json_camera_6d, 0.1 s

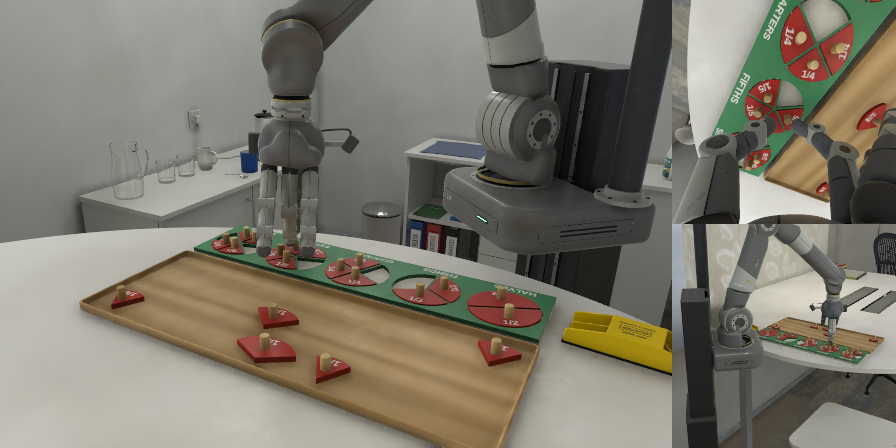R -71 7 898, -2 95 31, 1 31 -95, 19, tips 0 -22 176, 30 125 157, 0 20 178, -30 124 157. Base. Camera 393, 1 -94 -35
{"arm": {"position": [-0.071, 0.007, 0.898], "rotation": [1.000, 0.020, 0.016, 0.009, 0.313, -0.950], "gripper": 0.019, "thumb": [0.000, -0.022, 0.176], "index": [0.030, 0.125, 0.157], "middle": [0.000, 0.020, 0.178], "ring": [-0.030, 0.124, 0.157]}, "base": [0.000, 0.000, 0.000]}

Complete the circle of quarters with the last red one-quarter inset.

{"arm": {"position": [-0.076, 0.028, 0.840], "rotation": [0.986, 0.076, -0.151, -0.167, 0.298, -0.940], "gripper": 0.019, "thumb": [0.000, -0.023, 0.176], "index": [0.030, 0.124, 0.157], "middle": [0.000, 0.020, 0.178], "ring": [-0.030, 0.124, 0.157]}, "base": [0.000, 0.000, 0.000]}
